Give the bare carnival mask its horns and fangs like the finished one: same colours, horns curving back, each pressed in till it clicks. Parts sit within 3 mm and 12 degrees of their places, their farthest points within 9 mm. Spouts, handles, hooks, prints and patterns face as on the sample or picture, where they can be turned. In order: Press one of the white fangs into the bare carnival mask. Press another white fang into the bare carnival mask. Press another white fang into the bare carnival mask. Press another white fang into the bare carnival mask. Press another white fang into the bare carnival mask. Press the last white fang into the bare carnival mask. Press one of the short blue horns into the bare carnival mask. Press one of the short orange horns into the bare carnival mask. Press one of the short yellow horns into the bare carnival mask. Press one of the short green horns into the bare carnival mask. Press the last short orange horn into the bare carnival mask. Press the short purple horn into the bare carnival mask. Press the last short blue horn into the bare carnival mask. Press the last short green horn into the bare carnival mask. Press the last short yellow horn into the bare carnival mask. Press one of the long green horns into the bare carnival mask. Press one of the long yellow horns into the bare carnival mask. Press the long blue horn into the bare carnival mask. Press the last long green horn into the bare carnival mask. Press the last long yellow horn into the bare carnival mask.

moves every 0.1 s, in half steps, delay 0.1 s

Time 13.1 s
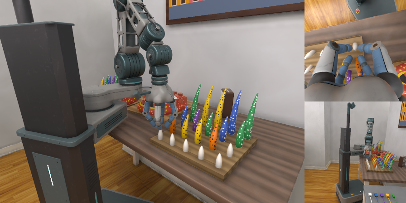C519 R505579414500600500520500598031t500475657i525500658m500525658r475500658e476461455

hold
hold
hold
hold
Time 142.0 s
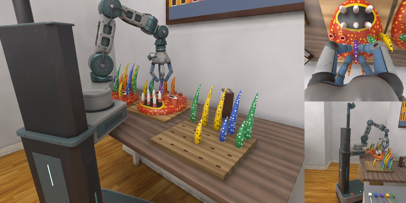C519 R512553517501600500494500600032t500475657i525500657m500526657r475500657e450463490

R534462437499502502500t500499500m500501500
R543490414
R548508405
R548514401500502500500
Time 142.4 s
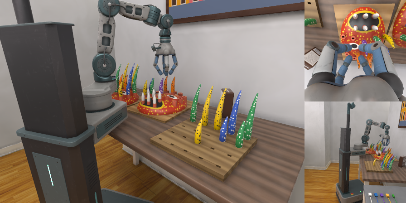C519 R519544505500600500495500600034t500474657i526500658m500526657r474500658e451462486

R548518401
R547518403500502500500
R547518403500502500500e548510481
R547518403498504499500
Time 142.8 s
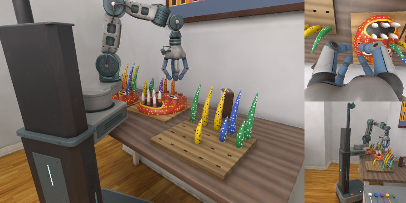C519 R529547484500600501496499600034t500474657i526500658m500527657r474500658e460462482

R545518402
R548518401498502499500
R548518401500502500500
R546516405
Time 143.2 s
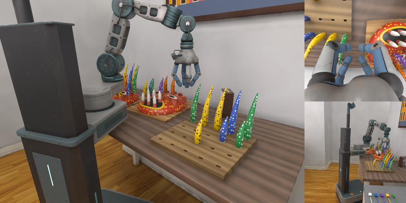C519 R540551462500600500498500600034t500474657i526500658m500527657r474500658e472465476

R547516403498502499500
R547516403498504499500
R547516403
R547518403
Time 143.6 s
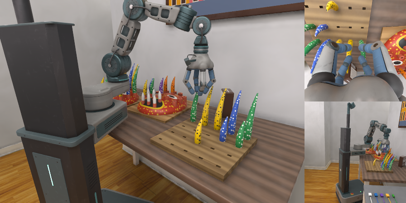C519 R550555441500600500499500600034t500474657i526500658m500527657r474500658e486469466

R547518403499502497500
R546520405
R542530409500502500500
R538546421500502500500
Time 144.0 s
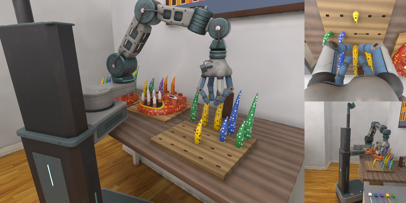C519 R560559420500600500501500600034t500474657i526500658m500527657r474500658e499474453

R523568446
R508582475e522540480
R499578493e513536491
R498566499e513526493
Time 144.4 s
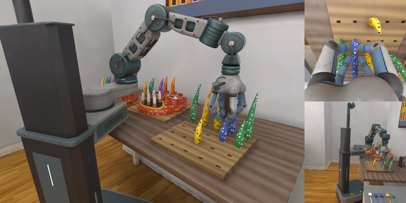C519 R565573408499600501502499600034t500473657i526500658m500527657r474500658e508483443

R498554499e510516494
R498542499
R497528501
R497518501
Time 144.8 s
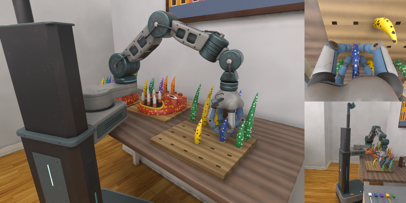C519 R565585407500600501501499600034t500473657i526500658m500527657r474500658e511487441

R500508500
R500502500
hold
hold
Rt500504500i495500500m500495500r505500500
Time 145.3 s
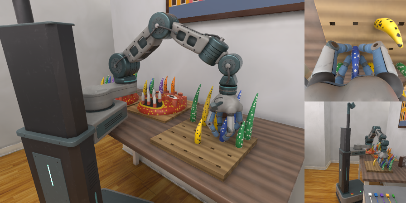C519 R565587407500600500502500600034t500473657i526500658m500527657r474500658e511488441

hold
Rt500504500i494500500m500495500r506500500
Rt500504500i494500500m500495500r506500500
Rt500504500i494500500m500495500r506500500
Rt500504500i499500499m500495500r501500499
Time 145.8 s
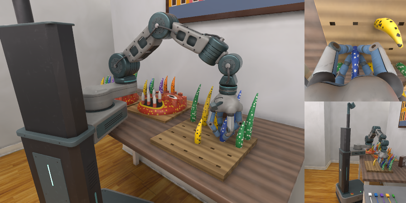C519 R565587407500600500502500600023t500479657i521500658m500521658r479500658e511488441

Rt500503498i492500496m500494497r508500496
Rt500511494i479500489m500481490r521500489
Rt500519489i468500481m500470481r532500481
Rt500521488i466500477m500467478r534500477
R499488502r534500478
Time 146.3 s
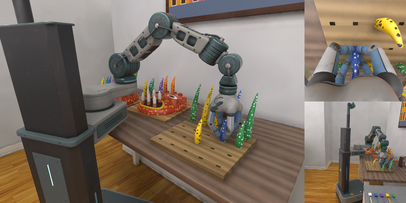C519 R565587407500600500502500600019t500481656i519500658m500519657r481500658e511488441

R499468502i467500478
R489458512t500519489r533500478
R474462534
R455466558
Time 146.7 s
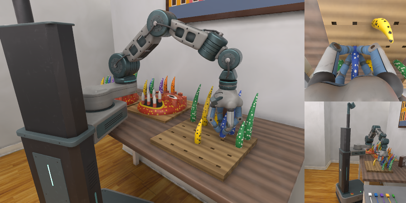C519 R564582408500600500502500600018t500481656i518500657m500519657r481500657e509485442

R441468573
R434470581500498500500
R432472585
R436474586499498502500
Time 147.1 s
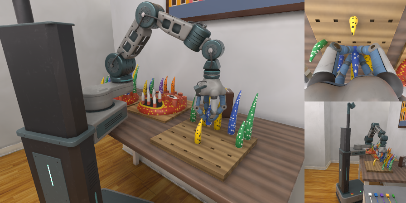C519 R553575423501600500501500600018t500481656i518500657m500519657r481500657e496476454

R440474588499496502500
R448472595
R455472598501498503500
R466472602501496503500
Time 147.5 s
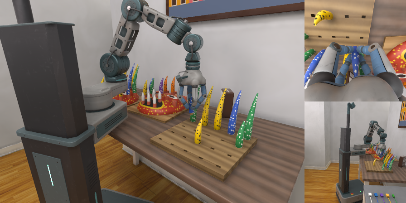C519 R539569442501600499499501600018t500481656i518500657m500519657r481500657e481469467

R478474605
R486474607502496501500
R497472608502496501500
R507474606
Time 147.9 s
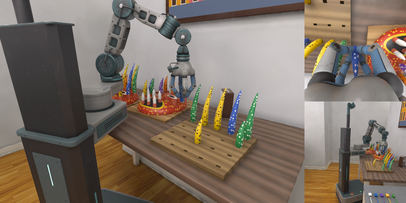C519 R534563465501600500496500600018t500481656i518500657m500519657r481500657e470465477

R515476608500498500500
R517484607502496501500
R517492607
R515510595
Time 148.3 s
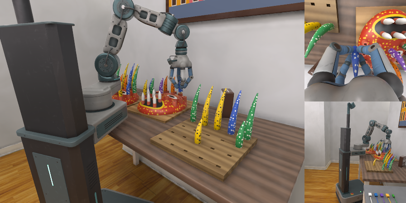C519 R536558488500600499494501600018t500481656i518500657m500519657r481500657e469466484

R512528573504498500500
R508536547e519520516
R505534521504500500500
R502522505
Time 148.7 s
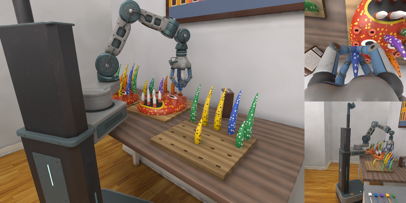C519 R538563505499600501493499600018t500481656i518500657m500519657r481500657e474470489

R501510498
hold
hold
hold
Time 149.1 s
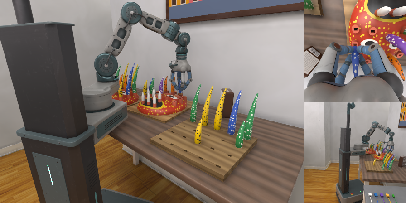C519 R538566505499600502494498600018t500481656i518500657m500519657r481500657e475471489

hold
R500512500
R497524501
R497526501
R500522500501500498500
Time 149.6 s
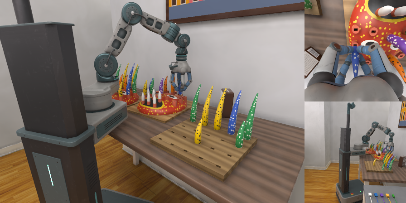C519 R538569506499600502493498600018t500481656i518500657m500519657r481500657e476471490

R500518500
R500514500
R500514500
R500514500
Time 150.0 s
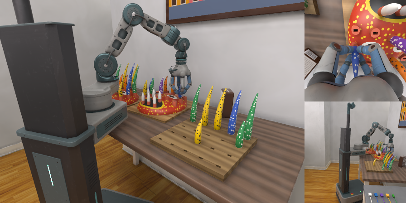C519 R538573506500600503493497600018t500481656i518500657m500519657r481500657e477472490

R500514500t500518490m500467477
R500514500
R500518500
R500522500
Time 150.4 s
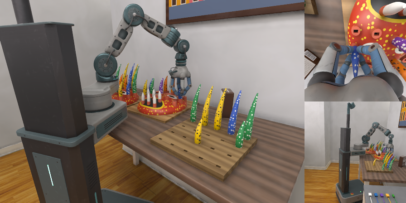C519 R538575506501600503493497600018t500481656i518500657m500519657r481500657e478473490

Rt500520489m500469479
R500520500
hold
hold
R500508500
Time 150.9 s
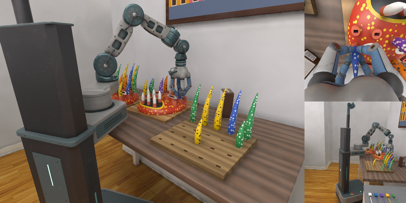C519 R538575506501600503493497600018t500482656i518500657m500519657r481500657e478473490

R500500500
R500498500
Rt500515492i474500485m500475486r526500485
Rt500505498i491500496m500491496r509500496
R500500500t500499500i501500500m500501500r499500500
R500500500t500497500i503500500m500503500r497500500
R500494500t500495500i505500500m500505500r495500500
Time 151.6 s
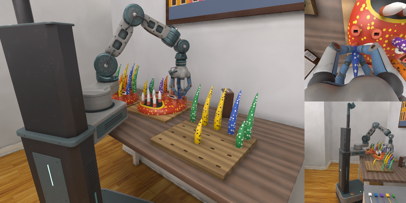C519 R538575506500600503493497600022t500480656i520500658m500521658r480500658e478473490

R501476503497500501500m500503499
R501452503496500500500t500498500i504500500m500503500r496500500
R502430501496500500500t500499501m500502500
R500420491t500498501i502500500
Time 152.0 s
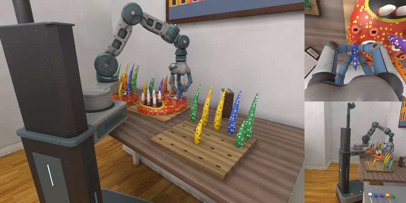C519 R538567506500600501493499600030t500476656i525500658m500524657r475500658e476471490

R492432467500502500500
R481452441500504500500m500501500
R472476418499504502500m500501500
R472494405499504502500
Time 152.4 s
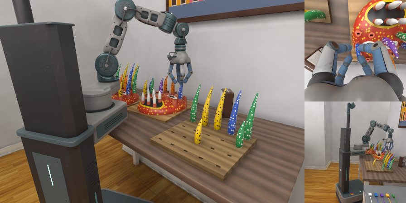C519 R536554497501600500495500600033t500474657i526500658m500526657r474500658e469467487

R483504397500504500500
R495506394500506500500
R510508395499506502500
R525508398499506502500
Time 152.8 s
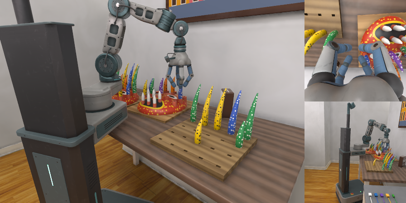C519 R533555475501600501499499600033t500474657i526500658m500526657r474500658e465464480

R537508400497506501500
R544506401498506499500
R546506405500506500500
R550506406500506500500e560522457
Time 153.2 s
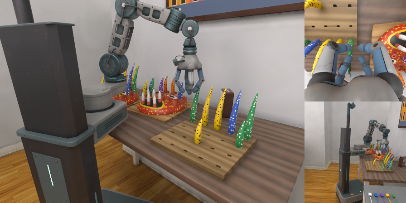C519 R541556453500600501503499600033t500474657i526500658m500526657r474500658e475465473

R553508408498506499500e560528457
R556508412498506499500
R559506411498506499500
R560508409498506499500
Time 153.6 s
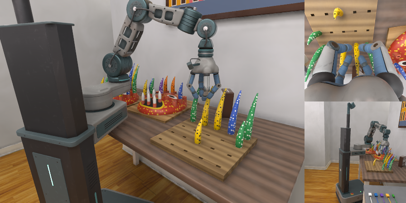C519 R553558433499600500508500600033t500474657i526500658m500526657r474500658e489471463

R556508412501506498500
R558506413501506498500
R559506411499506497500
R558512413498506499500
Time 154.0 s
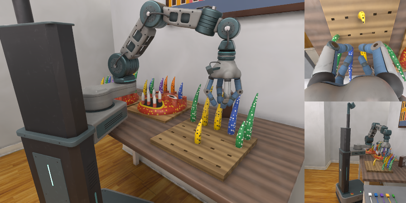C519 R566559414499600501512499599033t500474657i526500658m500526657r474500658e503477449

R551526421
R542544434501502498500
R524564458499502497500
R507578481
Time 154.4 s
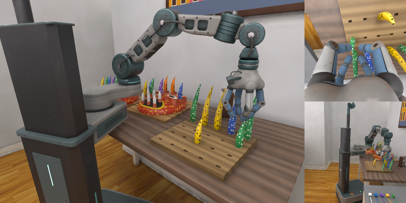C519 R576566397499600501515499599033t500474657i526500658m500526657r474500658e515486436

R499574497
R498564499
R498550499
R497538501
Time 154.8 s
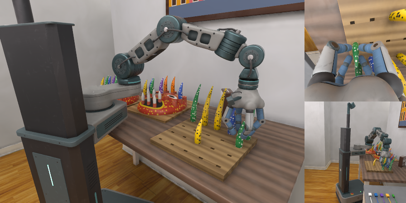C519 R576582396500600500515500599033t500474657i526500658m500526657r474500658e519492432

R497528501
R498518499
R498508499500502500500
hold
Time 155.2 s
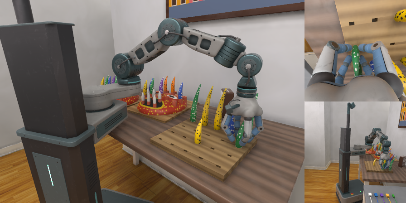C519 R576587396500600500515500599033t500474657i526500658m500526657r474500658e520494432

hold
Rt500505500i494500500m500495500r506500500
hold
Rt500505500i494500500r506500500
Rt500505500i494500500m500495500r506500500
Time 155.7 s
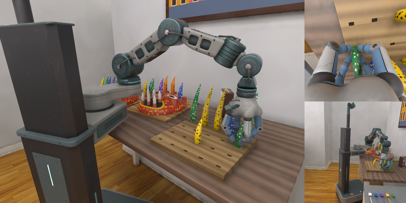C519 R576587396500600500516500599027t500477657i523500658m500523657r478500658e520495432

Rt500505500i494500499m500495500r506500499
Rt500499500i499500499m500498500r501500499
Rt500508496i486500493m500488494r514500493
Rt500516491i474500485m500476486r526500485
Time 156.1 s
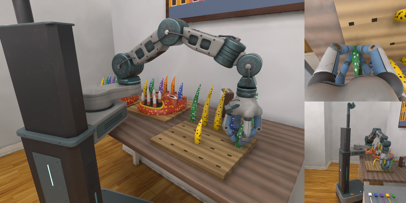C519 R576587396500600500516500599022t500479658i521500658m500521658r480500658e519494432

R500498500t500523486i465500477m500468478r535500477
R499480502
R496462504t500521488i467500478m500469480r533500478e487488512
R482458522
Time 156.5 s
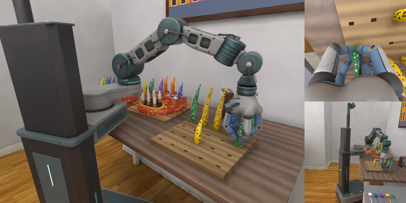C519 R576584396500600500516500599018t500482656i518500657m500519657r482500657e519494432

R466464545
R449472566500498500500
R438474578
R434476585
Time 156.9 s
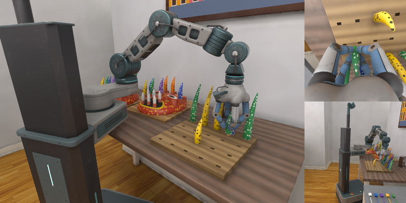C519 R567577407501600500515500599018t500482656i518500657m500519657r482500657e511487440

R433478587501498503500
R433480587501496503500
R435480588
R439480590500498500500
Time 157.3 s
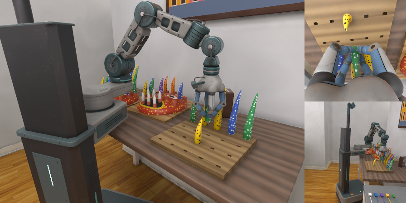C519 R553572426501600500513500599018t500482656i518500657m500519657r482500657e497477454

R442480592502496501500
R446480594501496503500
R449480595
R450480598499498502500
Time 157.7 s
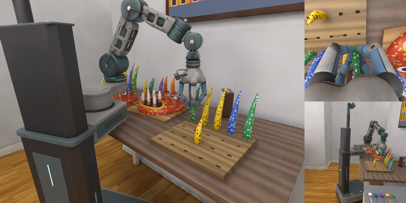C519 R540568446501600500511500599018t500482656i518500657m500519657r482500657e482469467

R454480600502496501500
R460480601
R463480600501498503500
R465480604499498502500
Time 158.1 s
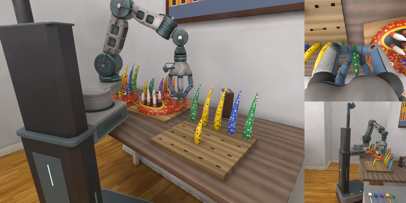C519 R530564467501600500510500600018t500482656i518500657m500519657r482500657e469465477

R467480604500496500500
R468482603
R469486601502498501500
R473494589504498502500
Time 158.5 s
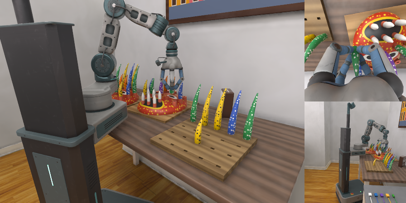C519 R523560490501600499508500600018t500482656i518500657m500519657r482500657e459464484

R479500572505498503500
R487508547
R493512528
R496508512
